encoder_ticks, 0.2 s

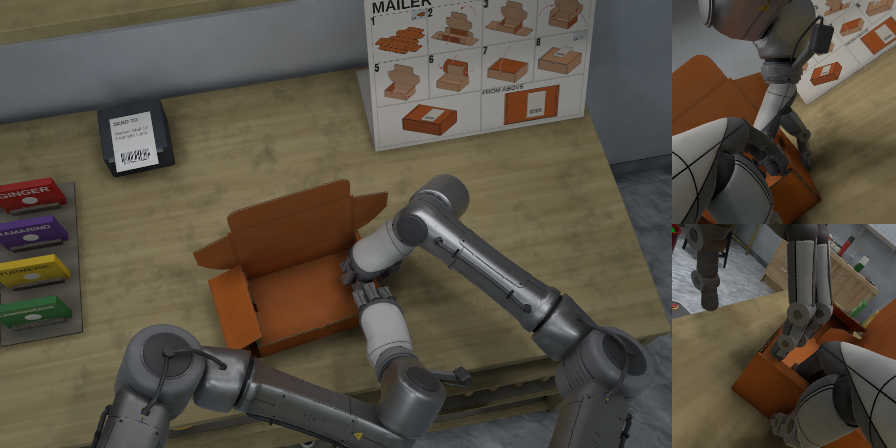R joints 39 46 -41 91 92 -76 -64, 598 -223 22, 1 0 -100, -18 98 0, 4, tips 18 48 132, 26 68 134, 6 68 133, -11 67 130. L joints 75 -2 -99 96 24 -102 125, 501 -213 78, 25 1 -97, -96 -8 -25, 72, tips 12 -7 134, 24 -97 135, 6 -95 135, -12 -95 132. Torso joints 754. Base. Camera 162 -68 1298, 40 -8 -91, -20 -98 0
2494,2571,1587,3087,3098,1181,1317,4,18,48,132,26,68,134,6,68,133,-11,67,130,2896,2026,919,3144,2322,884,3471,72,12,-7,134,24,-97,135,6,-95,135,-12,-95,132,754,0,0,2048

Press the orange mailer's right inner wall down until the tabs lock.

2494,2568,1585,3081,3096,1182,1313,0,12,69,122,24,57,131,6,60,129,-11,64,129,2891,2026,922,3131,2336,902,3460,69,12,-8,134,25,-91,136,6,-95,135,-12,-95,132,754,0,0,2048
